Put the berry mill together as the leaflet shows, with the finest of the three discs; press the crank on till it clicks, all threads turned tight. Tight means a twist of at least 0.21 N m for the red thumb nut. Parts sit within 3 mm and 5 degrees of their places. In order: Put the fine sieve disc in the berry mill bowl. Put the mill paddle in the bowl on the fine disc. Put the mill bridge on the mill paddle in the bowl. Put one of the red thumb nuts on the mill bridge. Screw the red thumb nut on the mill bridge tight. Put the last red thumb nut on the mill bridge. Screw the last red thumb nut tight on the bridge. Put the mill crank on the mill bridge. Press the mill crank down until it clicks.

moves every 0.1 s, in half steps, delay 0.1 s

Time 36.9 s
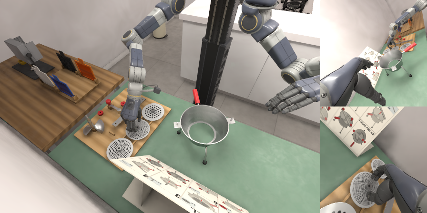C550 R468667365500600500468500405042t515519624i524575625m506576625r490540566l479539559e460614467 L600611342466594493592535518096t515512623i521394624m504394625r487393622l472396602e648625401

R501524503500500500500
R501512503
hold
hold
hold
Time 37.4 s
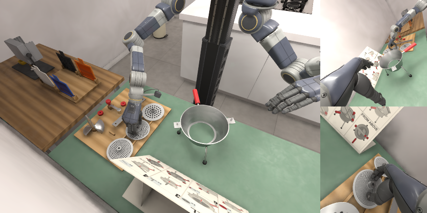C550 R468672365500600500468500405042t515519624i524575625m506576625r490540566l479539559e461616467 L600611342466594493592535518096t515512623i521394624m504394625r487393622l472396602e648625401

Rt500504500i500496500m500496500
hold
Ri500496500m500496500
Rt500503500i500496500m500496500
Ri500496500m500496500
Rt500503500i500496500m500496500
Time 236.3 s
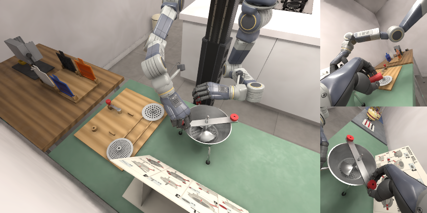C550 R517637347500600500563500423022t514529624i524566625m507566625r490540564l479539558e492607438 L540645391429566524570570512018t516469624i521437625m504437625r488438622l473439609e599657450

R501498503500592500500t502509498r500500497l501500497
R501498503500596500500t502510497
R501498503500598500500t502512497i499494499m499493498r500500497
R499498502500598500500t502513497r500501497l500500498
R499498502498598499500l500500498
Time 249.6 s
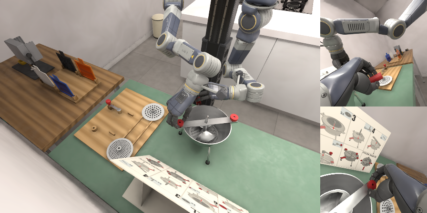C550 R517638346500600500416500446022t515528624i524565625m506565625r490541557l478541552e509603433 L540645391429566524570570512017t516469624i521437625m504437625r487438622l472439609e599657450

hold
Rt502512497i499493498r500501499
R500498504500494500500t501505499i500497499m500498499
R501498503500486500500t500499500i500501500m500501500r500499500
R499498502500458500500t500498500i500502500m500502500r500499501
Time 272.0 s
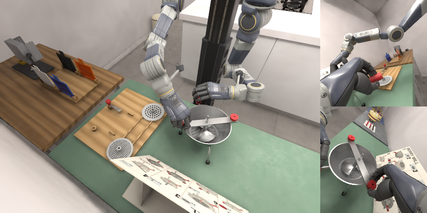C550 R517638347500600500568500426022t514528625i524566626m506566625r490541565l479539558e492606438 L540645391429566524570570512018t516469624i521437625m505437625r488438622l472439609e599657450

R500498504502574501500t502513497i499492498m500494498r500500497l501500497
R500498504500590500500t502513497i499491498r500500497
R501498503498596499500t502514496m500493498l500500498
R501498503500598500500r500500497l500500498
R502498501500598500500t503514496l500500498
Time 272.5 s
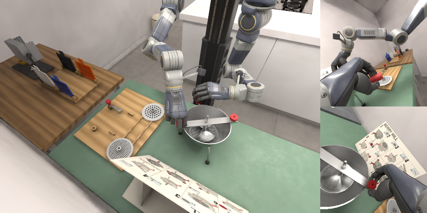C550 R517638347500600501501501400021t514529624i525565626m506565625r490540561l479539555e489614442 L540645391429566524570570512018t516470624i521437625m505437625r488438622l472439609e599657449

R502498501500598500500r500501497l500501498
R501498503500596500500
R501498503500590500500
R499498502500578500500m500494498r500501498l500501499
R501498503499550502500 Li499508497r500502499l501502499
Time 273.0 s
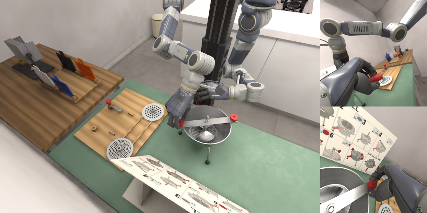C550 R517638347501600500424501435021t514528624i524565626m506564625r490541558l479540552e504608435 L540645391429566524570570512018t516469624i521437625m505437625r488438622l472439609e599657449

hold
R498498503500504500500t504515496m500495498r499501499l500501499
hold
hold
R501498503500494500500t503513497i498493498r500501500
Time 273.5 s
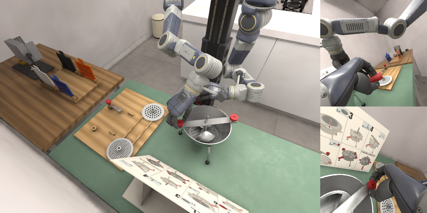C550 R517638347500600500415500447021t515528625i524565626m507564625r490542556l478542551e510604433 L540645391429566524570570512018t516469624i520437625m505437625r488438622l473439609e599657449

R501498503500484500500t501505499i499497499m500498499e482504503
R499498502500460500500t500499500i500501500m500501500r500499500
R498498503500438500500t499498500i501502500m500502500r500499500 Li500507498l501501500
R500498504500428500500t499497500i500503500m500504500
R500498504500428500500t499496500i500504500m500505500
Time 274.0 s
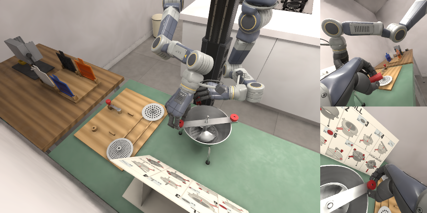C550 R517638347500600500438500421025t515526625i525567626m507566625r490542556l478542551e502608435 L540645391429566524570570512018t516469624i521437625m505437625r488438622l473439609e599657449

R501498503498436499500i499504500r500499502l500500502
R501500503499444497500t500498500i500502500r500499506l500499503
R498500503500452500500l501498506e472502511
R494498501500460500500t501501499l501499503
R496496502500478500500r500500502
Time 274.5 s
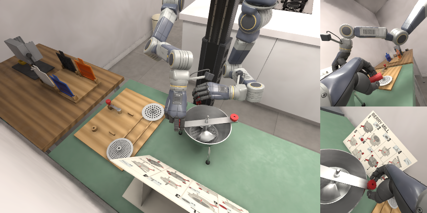C550 R517638346500600500488500401033t514523625i524571626m507570625r490541561l478540555e492614441 L540645391429566524570570512018t516469624i521437625m505437625r488438622l473439609e599657450

Rr500500502l500500502
Ri499499499r500500502
R499500502500500500500r500500502 Lm499502500r500501500l499501500
Rr500500502l500500502
Rr500500502
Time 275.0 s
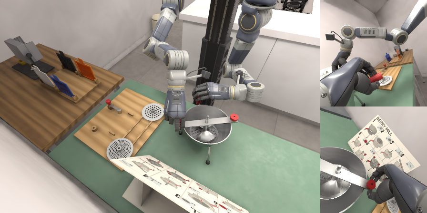C550 R516638346500600500495500400031t515524624i523570625m507570625r490541564l478540558e491613441 L540645391429566524570570512018t516469624i521437625m504437625r488438622l473439609e599657450

Rt500502500i500497500m500496500l501499502
R502498504t500503500m500495500
Ri500496500m500495500 Lr500502499l500502499
R503500502t500503500i500496500m500495500
R501500503500504500500i500501500m500495500
R501498503500522500500t500498500m500495500
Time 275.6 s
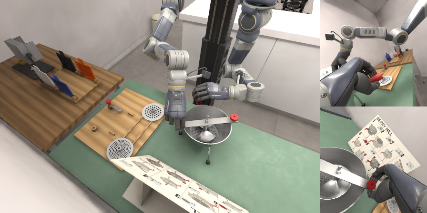C550 R517638346500600500494500400024t515526624i523566625m507565625r490540566l479539560e491613441 L540645391429566524570570512018t516469624i521437625m504437625r487438622l472439609e599657450

R501498503500542500500t501511498i499494499m499495498r500500499l500500499
R502498504500552500500t503524493i499487497m499490495r500500497l500500497
R502500504500554500500t504534487i498483495m499485492
R501498503500552500500t505534486i498484494m499484492r500500497l501500497
R501498503499552502500t505534485i497482494m499483492r500500497l501501497
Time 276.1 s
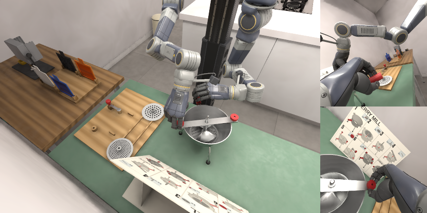C550 R517638346500600501454501411019t514529624i524565625m506562625r490540563l479539557e498611438 L540645391429566524570570512018t516469624i521437625m504437625r487438622l472439609e599657450

R499498502499554502500
R499498502500552500500r500500497l500500498
R499498502500548500500t506534485r500500497l500500498
R499498502500540500500
R498498503500524500500
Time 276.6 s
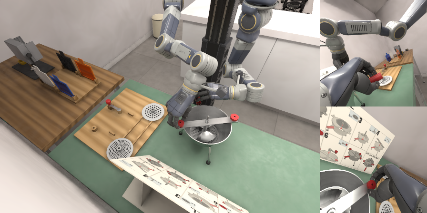C550 R517638346500600500421500438019t514529624i523564625m505561625r490540560l479540554e507605434 L540645391429566524570570512018t515469624i521437625m504437625r487438622l472439609e599657450

Rr500501498l500501498
hold
hold
R499498502500498500500t503518494i499491497m500491496
R499498502500494500500t499500500i500499500m500499500r500499501l500499501
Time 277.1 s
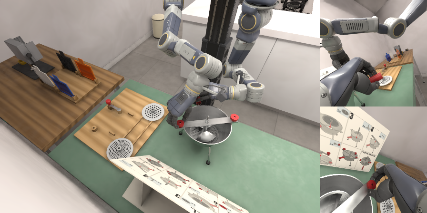C550 R517638346500600500415500447019t514529624i523564625m505561625r490541557l478541551e510603433 L540645391429566524570570512018t515469624i521437625m504437625r487438622l472439609e599657450

R499498502500492500500t500499500i500502500m500501500 Lt500489497m501503498r500501500l500501500
R498498503500492500500t500498500i500503500m500503500
R500500504500490500500t500498500i500504500m500504500
R500500504500484500500t500496500i500505500m500507500r500500502l501500502
R498498503500458500500t501497500i501503500m501506500e457522513
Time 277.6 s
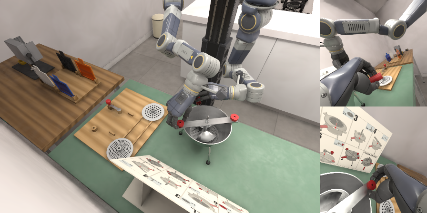C550 R517638346500600501420500440027t514525624i523568625m505565625r490540558l478540552e508605433 L540645391429566524570570512017t515469624i521437625m504437625r487438622l472439609e599657450

R499498502500434500500t501498500r500501505l501499505
R500500504500430500500t501500500r500500504
R500498504498438499500r500499503
R499498502498448499500r499500502l500500502
R499498502500460500500r500500502
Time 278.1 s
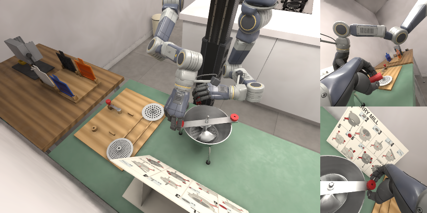C550 R517638346500600500464500407033t514523624i524570625m506570625r491540563l479539557e496612438 L540645391429566524570570512017t515469624i521437625m504437625r487438622l472439609e599657449

R501498503500478500500r500500502
Rr500500502l500500501
hold
hold
Rt501505500i500495500m500495500
R499498502
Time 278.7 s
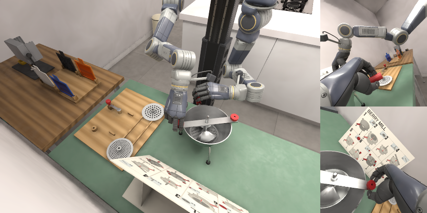C550 R517638346500600500477500403032t514523624i524570625m506570625r490540566l479539559e493613440 L540645391429566524570570512017t515469624i521437625m504437625r487438622l472439609e599657450

Ri500495500
Rt500499500i500495500m500495500
Ri500499500m500495500
Rm500495500
Ri500501500m500495500
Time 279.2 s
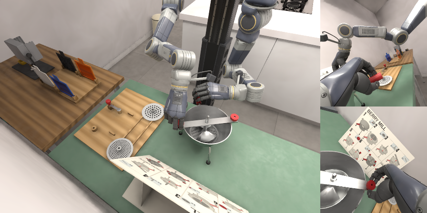C550 R517638346500600500477500403024t515524624i524565626m506562625r490540566l479539559e493613440 L540645391429566524570570512017t515469624i521437625m504437625r487438622l472439609e599657450

Rt501508499i499495499m500497499
Rt502519495i499490497m500492496r500500497l500501498
Rt502522494i498488497m500491495l501500497
R500498504500512500500t502523492i498488496m500489494r500500497l501501497
R501498503500534500500t503524492i498487496r500500497l501501498
R501498503500550500500r500500497l501501498
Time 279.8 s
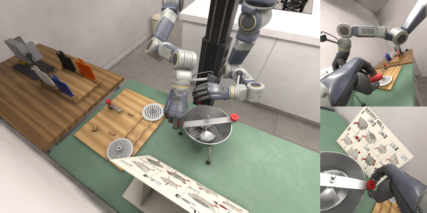C550 R517638346500600501466501406020t513527624i524563625m507561625r490540563l479540556e495613439 L540645391429566524570570512017t515469624i521437625m504437625r487438622l472439609e599657450

R501498503500554500500t505527490i498486495m499487494r500500497l500500498e529476483
R501498503500556500500t506531488i497484494m498485492r500500497l500500498
R501498503500556500500t508534486i497483494m498483492l500500498
R501498503500552500500r500501497l500501498
R498498503499546502500t510533486l500501498
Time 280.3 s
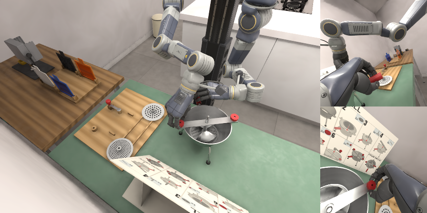C550 R517638346501600501427501431018t510528623i524562625m504560625r490540559l479540553e503607435 L540645391429566524570570512017t515469624i521437625m504437625r487438622l472439609e599657450

R499498502499534502500t512533486i496483493m501486493
R499498502500516500500 Li500507498m500502500r500502500l501501500
Rt513533486r499501499l500501499
hold
hold
R499498502500498500500t508518495i498491497m501493497 Lr501503499
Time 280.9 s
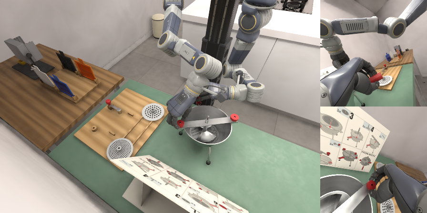C550 R517638346500600500415500447017t509529623i525562625m505559624r490541556l478542551e510603432 L540645391429566524570570513018t515469624i521437625m504437625r487438622l473439609e599657450

R499498502500494500500t499500500i500499500m500499500r501499501l500499500
R499498502498494499500t500499500i500501500m500501500
R499498502498492499500t500498500i500503500m499502500
R500498504500490500500t500498500i500504500m500504500
R500498504500482500500t502495500i499507500m500509500r500500502l501500501
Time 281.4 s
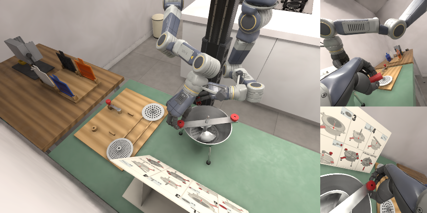C550 R517638346500600500418500442022t509525624i525564625m504561625r491540557l478541551e509604433 L540645391429566524570570513018t515469624i521437625m504437625r488438622l473439609e599657450

R501500503500458500500t504496500i499505500m501509500l501499503
R500500504500434500500t505498500m501506500r499500505l501497504
R497498505500430500500t504501500l500498505
R498498503500438500500m501501500l500500504e454518521
R501498503500450500500r500500502l500500502
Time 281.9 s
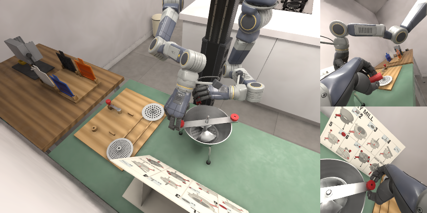C550 R517638346500600500455500411033t514522624i524570625m505570625r490540562l478539556e498611437 L540645391429566524570570513018t515469624i521437625m504437625r488438622l473439609e599657450

R502498501500460500500r500500502l501500502
R502498501498476499500r500500502l500500502
Rr500500502
Rr500500502l500500501
hold
